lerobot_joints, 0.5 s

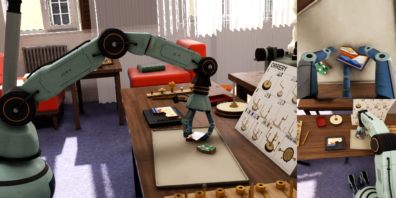R joints 5 44 59 -6 79 -28, 561 -84 790, -25 -11 -96, 87 40 -27, 68, tips 0 -42 147, 37 21 146, -36 21 146. Torso joints 119. Base. Camera 81 -1173 1243, 27 93 -25, 95 -29 -6
{"j1.pos": 5.2, "j2.pos": 43.6, "j3.pos": 59.4, "j4.pos": -6.4, "j5.pos": 78.9, "j6.pos": -27.9, "grip.pos": 48, "thumb_x.pos": 0.0, "thumb_y.pos": -42.3, "thumb_z.pos": 146.6, "index_x.pos": 36.8, "index_y.pos": 20.9, "index_z.pos": 146.4, "middle_x.pos": -36.3, "middle_y.pos": 20.9, "middle_z.pos": 146.2, "t1.pos": 118.7, "forward.pos": 0.0, "left.pos": 0.0, "turn_left.pos": 0.0}

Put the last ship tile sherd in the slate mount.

{"j1.pos": 5.2, "j2.pos": 43.6, "j3.pos": 59.7, "j4.pos": -6.4, "j5.pos": 78.5, "j6.pos": -27.8, "grip.pos": 41, "thumb_x.pos": 0.0, "thumb_y.pos": -42.9, "thumb_z.pos": 146.7, "index_x.pos": 29.8, "index_y.pos": 17.4, "index_z.pos": 146.9, "middle_x.pos": -29.8, "middle_y.pos": 17.4, "middle_z.pos": 146.7, "t1.pos": 118.7, "forward.pos": 0.0, "left.pos": 0.0, "turn_left.pos": 0.0}
